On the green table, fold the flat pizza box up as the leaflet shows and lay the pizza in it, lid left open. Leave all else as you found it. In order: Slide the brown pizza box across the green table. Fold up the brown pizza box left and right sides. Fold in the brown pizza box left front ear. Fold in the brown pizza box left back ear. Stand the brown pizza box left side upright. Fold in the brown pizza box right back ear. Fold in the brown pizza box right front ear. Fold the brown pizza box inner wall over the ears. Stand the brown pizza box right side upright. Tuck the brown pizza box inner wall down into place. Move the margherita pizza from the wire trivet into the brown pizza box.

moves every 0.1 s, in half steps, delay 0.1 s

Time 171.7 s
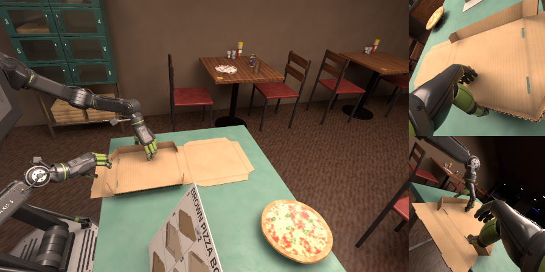C536 R401662419536584541556445562044t515517625i521576626m504575626r488576622l472577609e344642313 L433679468488599508426486566083t513504624i521403625m503410624r488412622l473410609e353632509

R438560522519486486500t500502500i500498500m500498500
R457572522515486487500t500508498i500496499m500497499 Lt502495501
R474574519512488490500t499500500i500501500m499500500
R495564512509494495500t500498500 L490528501t502495501
R513550508
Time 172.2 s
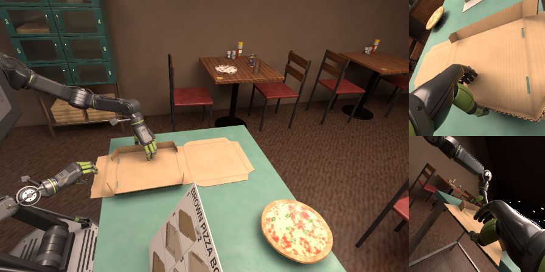C536 R386677425541573555542431559031t515525624i521570625m504572625r488573622l472575609e318647320 L433679468488599508426486566083t513504624i521403625m503409624r488412622l473410609e353632509

R528528508
R536508508
R538500509m501500500
R537494510 Lt502496501
R523476505497502503500
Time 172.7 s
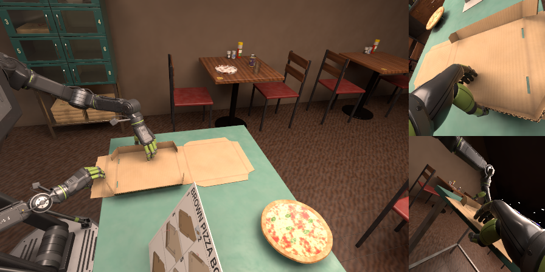C536 R392684427541571557542430558036t515521624i521572625m504572625r488573622l472575609e322650325 L433679468488599508426486566083t513504624i521403625m503409624r488412622l473410609e353632509

R511458503495508504500
R509450503495512504500
R514450504493514504500 Lt502493502i500505501
R521452506494516506500t499503500e534502500 Lt503491502i499506501
R528454508494516506500e542504508 Lt504487502i499508501m500501501
